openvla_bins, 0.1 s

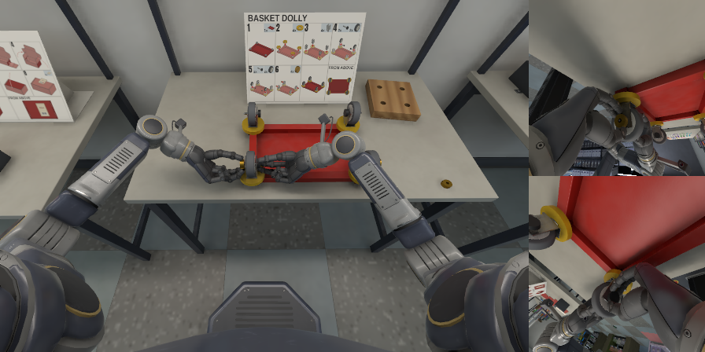R -7 -36 632, -100 2 -1, 0 39 92, 18, tips 16 30 125, 24 62 125, 6 63 125, -10 43 56, -22 42 51. L -72 -33 630, 100 -2 1, -1 -78 -63, 27, tips 15 -26 124, 23 -68 125, 7 -67 125, -9 -40 60, -21 -40 54. Base. Head 0 57. Camera 598, 0 -54 -84

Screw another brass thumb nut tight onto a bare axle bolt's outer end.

128 128 128 153 127 128 10 128 128 128 128 128 128 128 128 128 128 128 128 128 128 128 128 128 129 104 128 128 60 128 125 128 127 126 128 128 127 128 128 128 128 128 128 128 128 128 128 128 128
